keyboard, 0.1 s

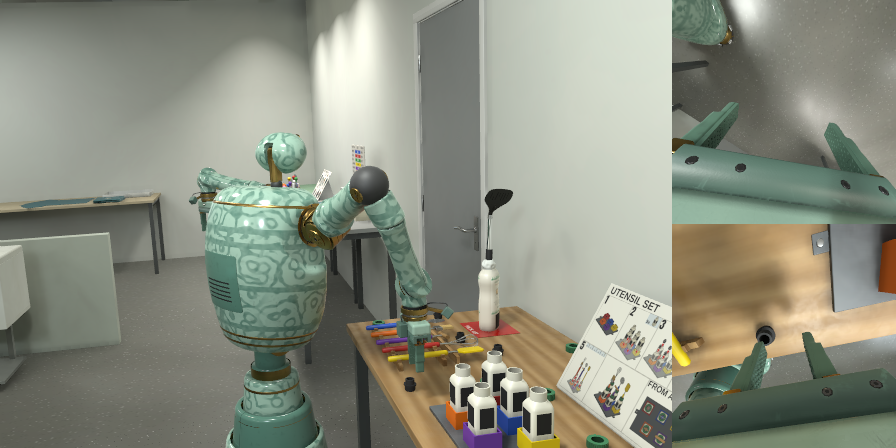R 177 615 1480, 1 100 0, 18 0 -98, 46. L -530 405 2458, 0 100 0, -65 0 76, 110. Base. Camera 1502, -1 16 99, 100 5 0

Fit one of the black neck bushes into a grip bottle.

R> a4 f8 w9
